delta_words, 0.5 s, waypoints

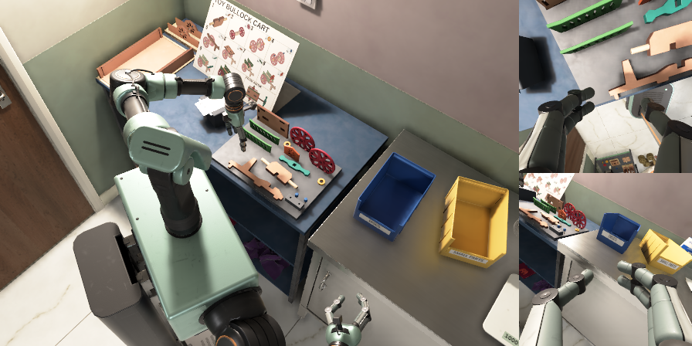R 252 1190 381, 32 29 90, 89 -42 -18, 34, tips 0 -26 145, 12 25 146, -12 25 146. L -78 1223 979, 0 100 0, 45 0 -89, 66, tips 0 60 146, 12 -24 149, -12 -24 149. Base. Camera 1367, 0 83 56, 100 0 0

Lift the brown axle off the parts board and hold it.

R right 0 tipaway 0 close 1t500500500i500500500m500500500 L left 1 up 1 near 1 close 7t500497500i500504498m500504498 B500500500
